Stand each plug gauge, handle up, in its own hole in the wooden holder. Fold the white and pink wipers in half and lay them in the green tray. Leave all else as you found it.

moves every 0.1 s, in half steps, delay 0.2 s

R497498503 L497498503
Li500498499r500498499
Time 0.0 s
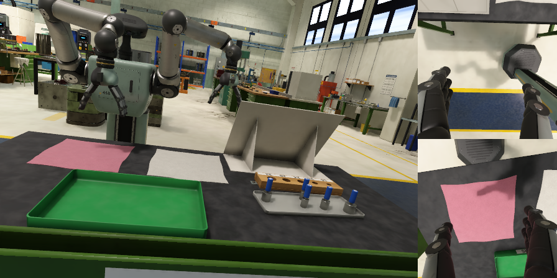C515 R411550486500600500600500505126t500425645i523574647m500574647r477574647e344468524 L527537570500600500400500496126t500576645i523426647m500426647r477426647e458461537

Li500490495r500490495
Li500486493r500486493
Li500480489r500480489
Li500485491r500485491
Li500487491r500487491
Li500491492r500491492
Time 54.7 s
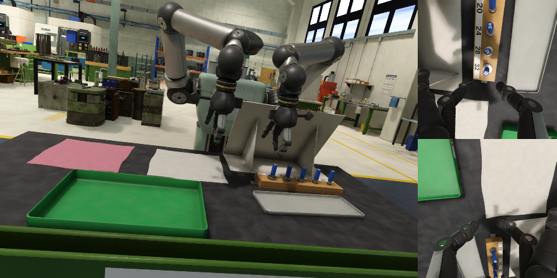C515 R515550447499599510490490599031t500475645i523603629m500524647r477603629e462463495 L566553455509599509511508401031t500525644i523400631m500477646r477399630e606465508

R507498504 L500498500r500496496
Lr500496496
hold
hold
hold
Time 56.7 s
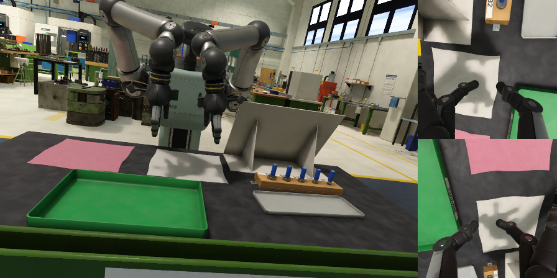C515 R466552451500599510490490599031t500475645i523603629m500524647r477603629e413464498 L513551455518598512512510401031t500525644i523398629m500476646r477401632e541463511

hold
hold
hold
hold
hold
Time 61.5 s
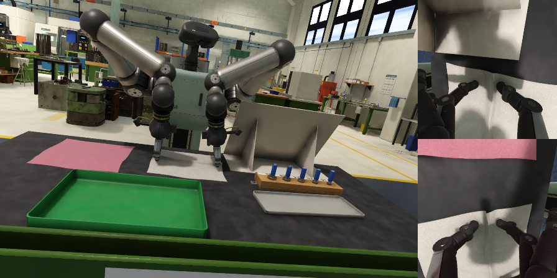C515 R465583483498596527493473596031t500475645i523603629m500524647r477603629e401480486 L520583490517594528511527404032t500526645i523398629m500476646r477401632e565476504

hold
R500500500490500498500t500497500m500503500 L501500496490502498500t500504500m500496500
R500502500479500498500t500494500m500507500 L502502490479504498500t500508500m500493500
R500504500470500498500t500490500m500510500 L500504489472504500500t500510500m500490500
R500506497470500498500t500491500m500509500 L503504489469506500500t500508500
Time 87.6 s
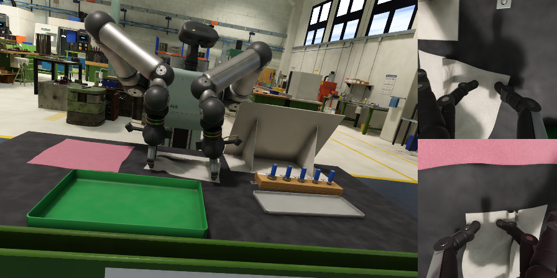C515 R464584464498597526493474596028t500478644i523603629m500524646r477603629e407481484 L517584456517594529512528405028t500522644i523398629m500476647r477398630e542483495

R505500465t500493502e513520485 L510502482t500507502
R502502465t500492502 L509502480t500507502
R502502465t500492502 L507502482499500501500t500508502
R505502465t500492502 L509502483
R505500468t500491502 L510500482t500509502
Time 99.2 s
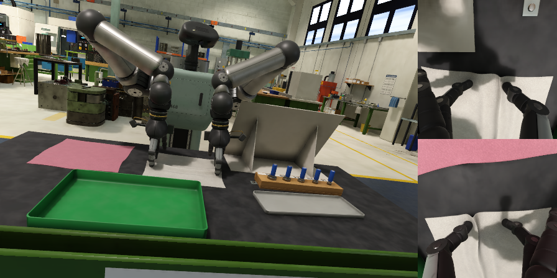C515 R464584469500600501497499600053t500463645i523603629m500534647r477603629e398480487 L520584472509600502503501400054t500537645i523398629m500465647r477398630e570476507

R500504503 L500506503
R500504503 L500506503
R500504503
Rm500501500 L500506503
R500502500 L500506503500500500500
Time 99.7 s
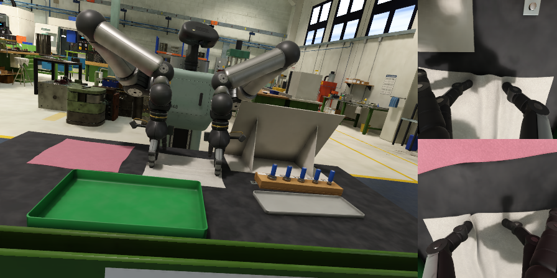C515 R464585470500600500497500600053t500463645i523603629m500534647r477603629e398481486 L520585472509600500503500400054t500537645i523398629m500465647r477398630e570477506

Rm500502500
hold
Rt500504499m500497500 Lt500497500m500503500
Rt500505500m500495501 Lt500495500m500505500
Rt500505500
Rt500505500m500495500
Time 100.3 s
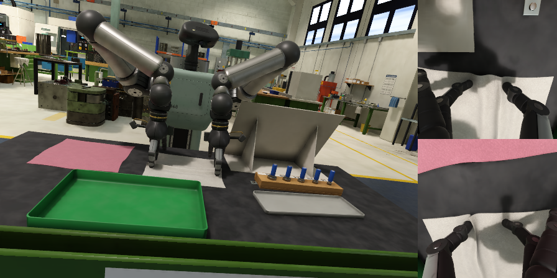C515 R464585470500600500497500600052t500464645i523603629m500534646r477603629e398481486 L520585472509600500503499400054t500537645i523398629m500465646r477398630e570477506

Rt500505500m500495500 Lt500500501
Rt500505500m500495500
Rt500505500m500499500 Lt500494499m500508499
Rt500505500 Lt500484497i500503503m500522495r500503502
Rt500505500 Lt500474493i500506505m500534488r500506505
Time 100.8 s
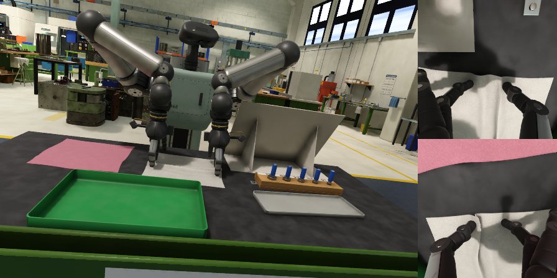C515 R464585470500600501497499600045t500471645i523603629m500533647r477603629e398481486 L520585472509600500503499400052t500537645i523398629m500467647r477398630e570477506

Rt500505500m500499500 Lt500471492i500506505m500533487r500506505
Rt500505500m500499500 Lt500473492i500506505m500524490r500506505
Rt500506500 Lt500481494i500506505m500514495r500506505
Rt500506500 Lt500484495i500506505m500512496r500507505
Rt500506500 Lt500484494i500506504m500513495r500507505
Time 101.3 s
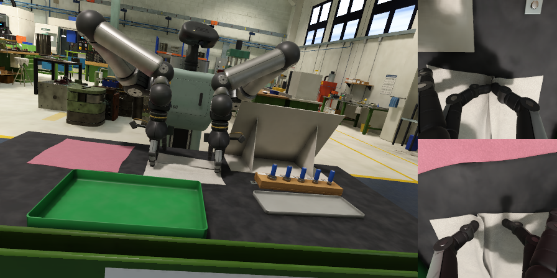C515 R464585470500600500497500600041t500476645i523603629m500534647r477603629e398481486 L520586472509600500503500400000t500514640i523404635m500500637r477405635e570477506

Rt500506500 Lt500483494m500515494r500504503
Rt500506499m500499500 Lt500482492m500516492r500504502
Rt500507499 Lt500481492i500499499m500517492r500502501
Rt500507499 Lt500481491m500518491
Lt500481491m500518490r500503502
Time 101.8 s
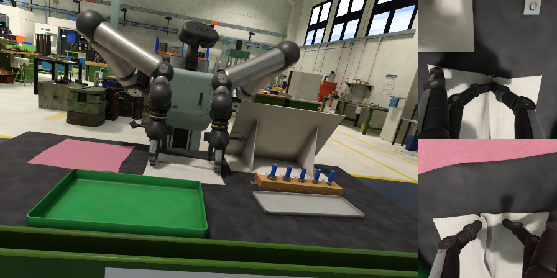C515 R464585470500600500497500600035t500482645i523603629m500535647r477603629e398481486 L520586472509600500503500400000t500513643i523415642m500499639r477413641e570477506

Rt500505500 Lt500480490m500519489
Rt500505500
Lr500501500
Rt500505500 Lr500499499
Rt500505500 Lr500500499
Rt500505500 Lr500502501
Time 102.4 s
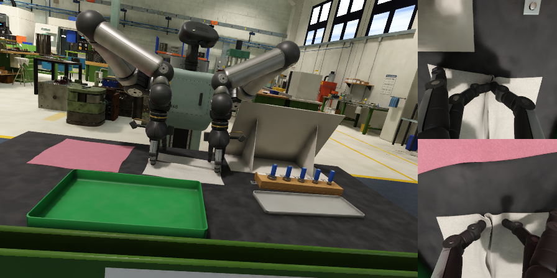C515 R464585470500600500497500600028t500489645i523603629m500535646r477603629e398481486 L520585472509600500503500400000t500512643i523416643m500499640r477416643e570477506

Rt500506500 Lr500504502
Rt500506499m500499500 Lr500505502
Rt500506497i500499501m500493499r500499501 Lr500503501
Rt500514493i500495504m500478495r500495504 Lr500503501
Rt500520487i500494505m500465488r500494505
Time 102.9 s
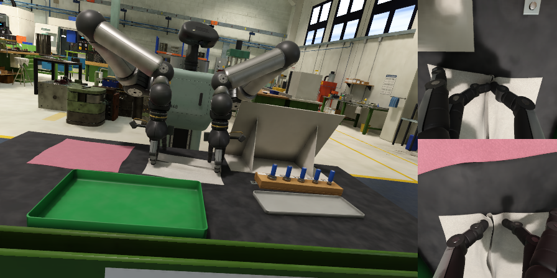C515 R464585469500600500497500600023t500494646i523603629m500534647r477603629e398481486 L520585472509600500503500400000t500512643i523416643m500499640r477420644e570477506

Rt500521487i500494505m500465486r500494505
Rt500519490i500494505m500473489r500494505
Rt500518490i500494505r500494505
Ri500493505r500493505
Ri500493505m500471488r500493505
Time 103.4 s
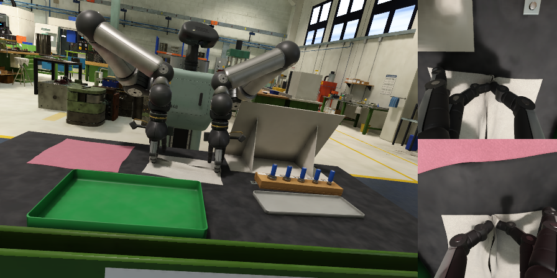C515 R464586470500600500497500600001t500503642i523596635m500521644r477596635e398481486 L520585472509600500503500400000t500512643i523416643m500499640r477422645e570477506

Ri500494504r500494504
Ri500495503m500471487r500495503
R500498503 L501502504
R500494503i500497501r500497501 L501498504
R501492501i500497501r500497501 L500496503
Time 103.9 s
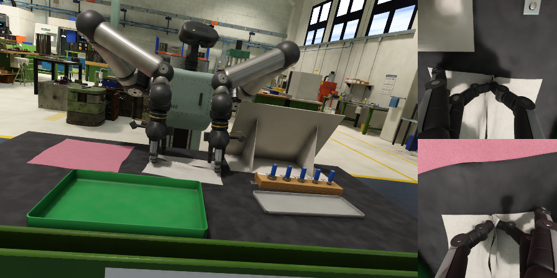C515 R464586470500600500497500600000t500503642i523587641m500521644r477587641e398481486 L520585472509600500503500400000t500512643i523416643m500499640r477422645e570477506

R501490501i500496502r500496502 L500494503m500520488
R499486501i500495502r500495502 L500488503t500482491m500521488
R499480501i500495502r500495502 L500480503t500482491
R500474503 L500474503
R500470503i500498501r500498501 L500470500m500522486
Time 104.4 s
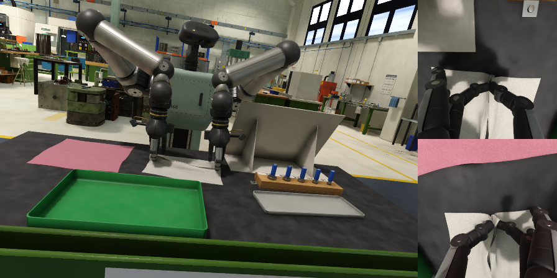C515 R464583470500600500497500600000t500503642i523581644m500521644r477581644e398480487 L520583472509600500503500400000t500510642i523416643m500498641r477422645e570476507

R500476503 L500476500t500481490e494486511
R501488501 L500488503
hold
Lm500523486
hold
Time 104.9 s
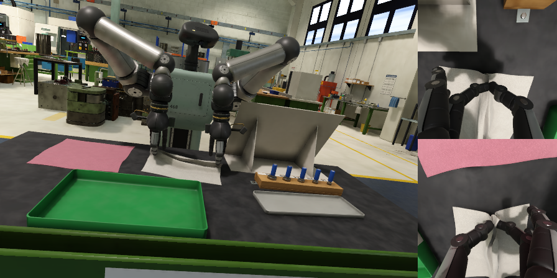C515 R464578470500600500497500600000t500503642i523578645m500521644r477578645e397478489 L520578472509600500503500400000t500510643i523416643m500498642r477422645e570473510

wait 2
R499498501
hold
R499496501 L500496500
R499484499 L499484496
R499470493 L497470491
R497460491 L497460491
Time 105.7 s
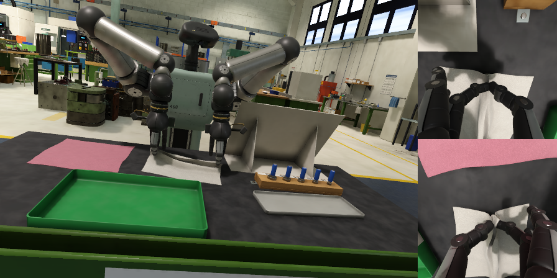C515 R464578470500600500497500600000t500503642i523578645m500521644r477578645e397477490 L520578472509600500503500400000t500510643i523416643m500498642r477422645e570473510

R497458491e501478516 L497458491
R497462491 L497460491
R497468491 L497466491
R499480496 L496482496
L499494499
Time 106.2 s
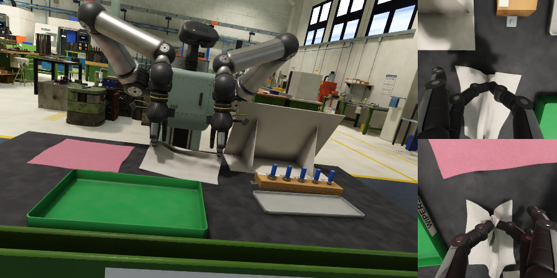C515 R464568467500600500497500600000t500503642i523578645m500521644r477578645e396473493 L520568469509600500503500400000t500510643i523416643m500498642r477422645e569469513

hold
hold
hold
hold
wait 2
R499480499 L499480499
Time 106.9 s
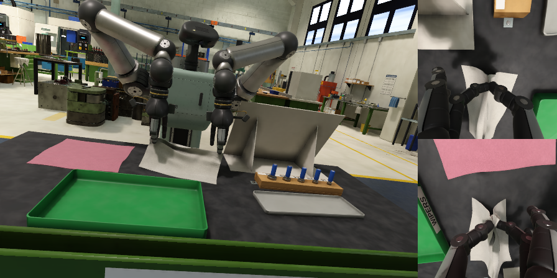C515 R463566466500600500497500600000t500503642i523578645m500521644r477578645e396472494 L519566468509600500503500400000t500510643i523416643m500498642r477422645e568468514

R497458494 L497458494
R496440490 L494438491
R495430489 L495428489e476472524
R497422489 L496424490e473470526
R499422490501498501500e521464533 L497424494501498501500e477472525
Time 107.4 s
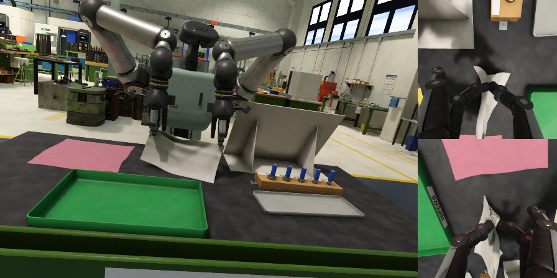C515 R463556464500600500497500600000t500503642i523578645m500521644r477578645e396469497 L519556466509600500503500400000t500510643i523416643m500498642r477422645e567465516

R501426496503494500500e532454541 L499424504503494506500e487476527
R506432500506490500500e535458542 L501430513506490509500
R508448506506490500500e534472526 L505448523505490511500
R510468510506490500500 L505468526505490511500
R507486507 L503486517
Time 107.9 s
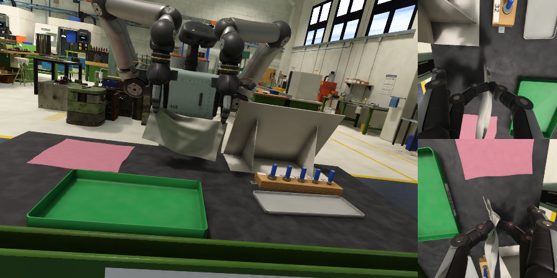C515 R463537462500600503492497600000t500503642i523578645m500521644r477578645e401459507 L518537467504600503508503400000t500510643i523416643m500498642r477422645e563457524

L500496506501498501500
hold
hold
hold
L501498504
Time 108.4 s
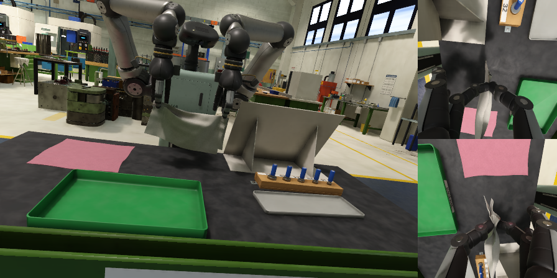C515 R464534463500600505488495599000t500503642i523578645m500521644r477578645e404457509 L519534469500600505511505401000t500510643i523416643m500498642r477422645e566457527

R500498503
hold
hold
hold
hold
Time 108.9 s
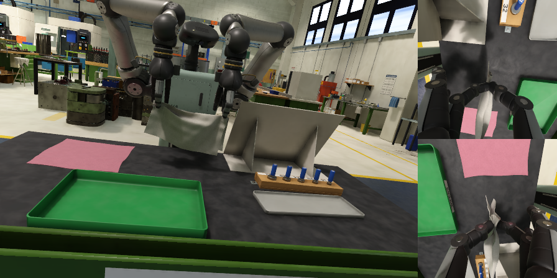C515 R464534463500600505488495599000t500503642i523578645m500521644r477578645e404457509 L519534470500600505511505401000t500510643i523416643m500498642r477422645e566457527

hold
hold
hold
hold
hold
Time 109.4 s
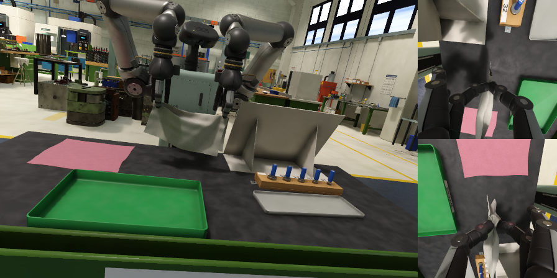C515 R464534463500600505488495599000t500503642i523578645m500521644r477578645e404457509 L519534470500600505511505401000t500510643i523416643m500498642r477422645e566457527

hold
hold
hold
hold
hold
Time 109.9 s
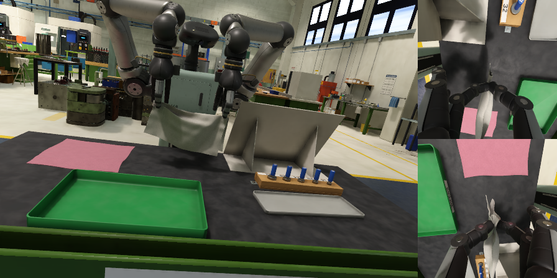C515 R464534463500600505488495599000t500503642i523578645m500521644r477578645e404457509 L519534470500600505511505401000t500510643i523416643m500498642r477422645e566457527

hold
hold
hold
hold
hold
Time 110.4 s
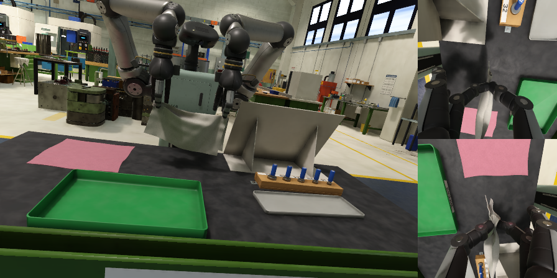C515 R464534463500600505488495599000t500503642i523578645m500521644r477578645e404457509 L519534470500600505511505401000t500510643i523416643m500498642r477422645e566457527

hold
hold
B502498500
B509492500
B519484500
B530475500
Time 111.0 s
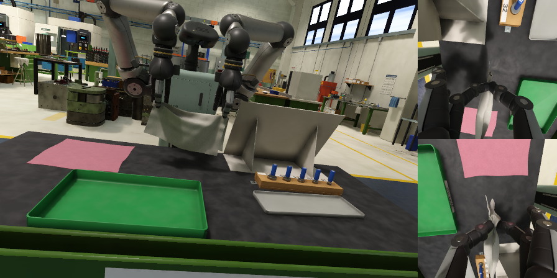C515 R464534463500600505488495599000t500503642i523578645m500521644r477578645e404457509 L519534469499600505511505401000t500510643i523416643m500498642r477422645e566457527

B538468500
B544463500
B547460500
B546461501
B542464501
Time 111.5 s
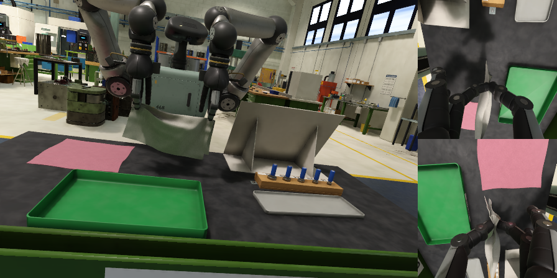C515 R450534442500600505489495599000t500503642i523578645m500521644r477578645e392457491 L504534448500600505511505401000t500510643i523416643m500498642r477422645e554457508

B536469500
B529474500
L503498506 B520483500
B509492500
hold
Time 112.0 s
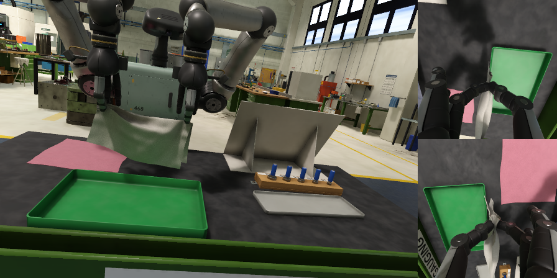C515 R434534420500600505488495599000t500503642i523578645m500521644r477578645e375457467 L489534426500600506511506401000t500510643i523416643m500498642r477422645e538457486

hold
hold
hold
hold
hold
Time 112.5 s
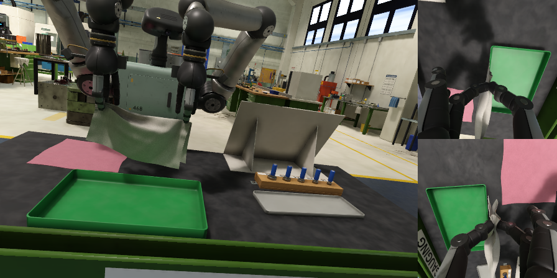C515 R435534420500600505488495599000t500503642i523578645m500521644r477578645e374457465 L489534426499600505511505401000t500510643i523416643m500498642r477422645e536457483

hold
hold
hold
hold
hold
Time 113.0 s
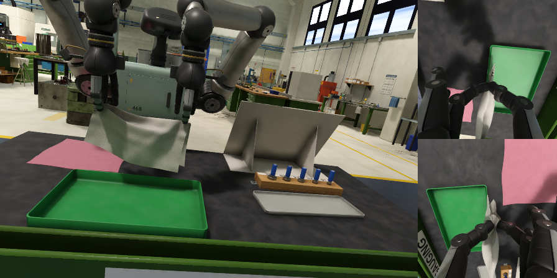C515 R434534419500600505488495599000t500503642i523578645m500521644r477578645e374457465 L489534425500600505511505401000t500510643i523416643m500498642r477422645e536457483

hold
hold
hold
hold
hold
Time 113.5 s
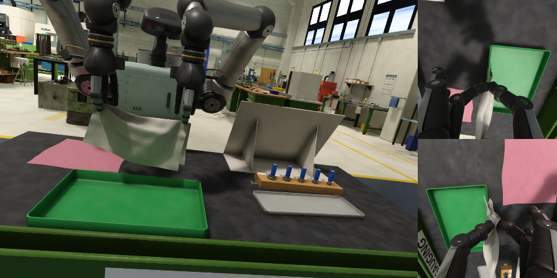C515 R434534419500600505488495599000t500503642i523578645m500521644r477578645e374457465 L489534425500600505511505401000t500510643i523416643m500498642r477422645e536457483

hold
hold
hold
hold
hold
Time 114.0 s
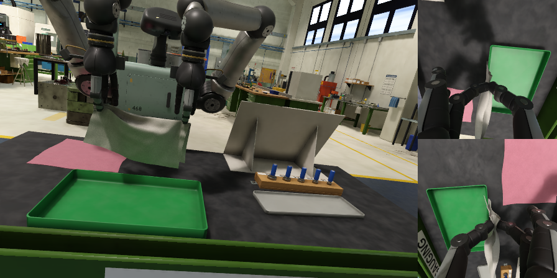C515 R434534419500600505488495599000t500503642i523578645m500521644r477578645e374457465 L489534425500600505511505401000t500510643i523416643m500498642r477422645e536457483

hold
hold
hold
hold
hold
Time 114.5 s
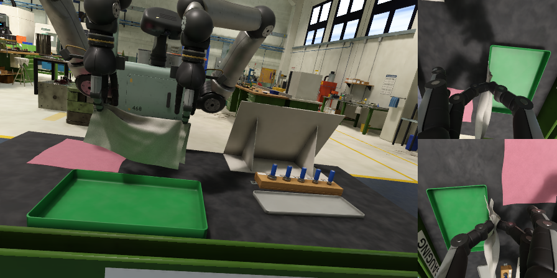C515 R434534419500600505488495599000t500503642i523578645m500521644r477578645e374457465 L489534425500600505511505401000t500510643i523416643m500498642r477422645e536457483

hold
hold
hold
hold
hold
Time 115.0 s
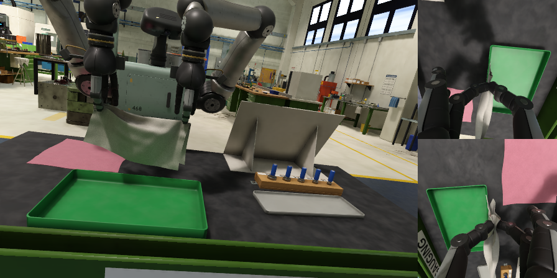C515 R434534419500600505488495599000t500503642i523578645m500521644r477578645e374457465 L489534425500600505511505401000t500510643i523416643m500498642r477422645e536457483

hold
hold
hold
hold
hold
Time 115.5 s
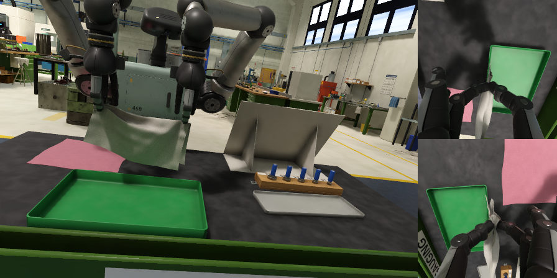C515 R434534419500600505488495599000t500503642i523578645m500521644r477578645e374457465 L489534425500600505511505401000t500510643i523416643m500498642r477422645e536457483

hold
hold
R501518513 L500518511
R501542524500502500500 L501542521500502500500
R501560530 L501560527
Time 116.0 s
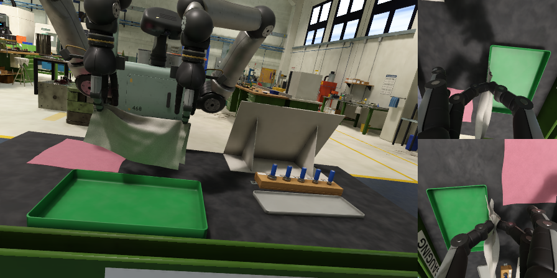C515 R434534419500600505488495599000t500503642i523578645m500521644r477578645e374457465 L489534425500600505511505401000t500510643i523416643m500498642r477422645e536457483

R502570528500502500500 L502570525500502500500
R503572511500502500500 L504572507
R504568487 L504568485
R505556465e523522466 L505556462e489522463
R505546448 L505546448
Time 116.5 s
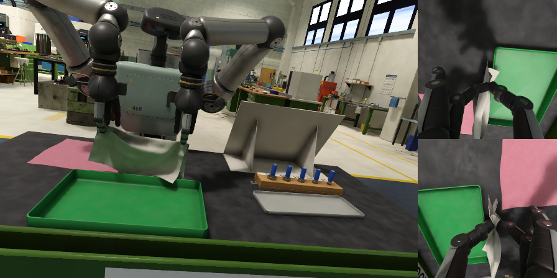C515 R435552424500600505490495599000t500503642i523578645m500521644r477578645e368464458 L489552429500600505510505401000t500510643i523416643m500498642r477422645e544464478

R504538441 L505536442
R504534443 L505534442
R502532445 L504534443
R504532446 L504532446
R504532449 L505530451
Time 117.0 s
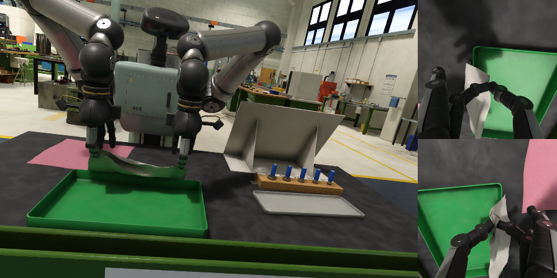C515 R436564409500600505490495599000t500503642i523578645m500521644r477578645e375470449 L491564414500600506510506401000t500510643i523416643m500498642r477422645e540470468

R504530452 L504530452
R503528455499500501500 L503530455497502500500
R502528456 L505528456e481536466
R503526458e524536473 L503526458e481538466
R503526460e522540473 L502526462e475532471
